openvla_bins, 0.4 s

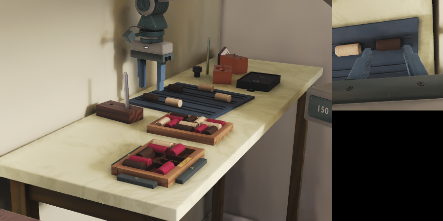R -41 -71 1468, -2 95 30, -81 -19 56, 51. Base. Camera 1248, 2 -95 -30

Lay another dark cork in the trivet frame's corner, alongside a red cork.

127 133 130 128 128 128 117 128 128 128
